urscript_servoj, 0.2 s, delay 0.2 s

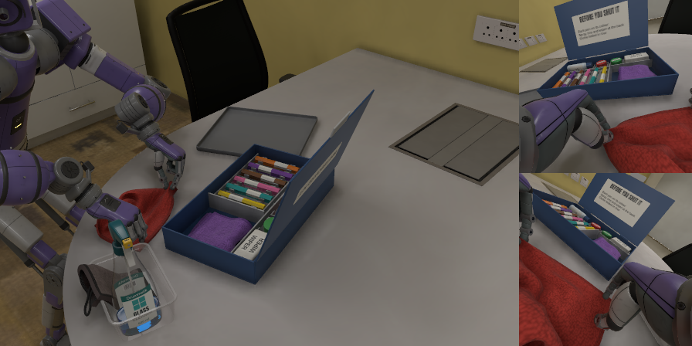R joints 127 65 -122 124 28 -48 86, 506 -215 20, 8 8 -99, 99 6 9, 19, tips 15 21 124, 16 67 125, 6 43 74, -10 40 66. L joints 77 25 -60 117 20 -89 85, 506 -17 40, 3 -34 -94, -98 -19 4, 0, tips 16 -39 124, 16 -55 125, 7 -45 63, -10 -43 56. Torso joints 320. Base. Camera 1138 -1020 847, -29 78 -56, 95 32 -4
servoj([2.2136, 1.1387, -2.1209, 2.1563, 0.4923, -0.8300, 1.5001]) # right
rq_move(205) # right
set_thumb([0.015, 0.021, 0.124]) # right
set_index([0.016, 0.067, 0.125]) # right
set_middle([0.006, 0.043, 0.074]) # right
set_ring([-0.010, 0.040, 0.066]) # right
servoj([1.3445, 0.4325, -1.0555, 2.0460, 0.3575, -1.5581, 1.4908]) # left
rq_move(255) # left
set_thumb([0.016, -0.039, 0.124]) # left
set_index([0.016, -0.055, 0.125]) # left
set_middle([0.007, -0.045, 0.063]) # left
set_ring([-0.010, -0.043, 0.056]) # left
set_torso([0.320])
set_base([0.000, 0.000, 0.0000])

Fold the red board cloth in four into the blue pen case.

servoj([2.2561, 1.0905, -2.1366, 2.1018, 0.6729, -0.8310, 1.4023]) # right
rq_move(208) # right
set_thumb([0.015, 0.024, 0.125]) # right
set_index([0.015, 0.070, 0.125]) # right
set_middle([0.006, 0.043, 0.073]) # right
set_thumb([0.017, -0.056, 0.117]) # left
set_index([0.019, -0.039, 0.118]) # left
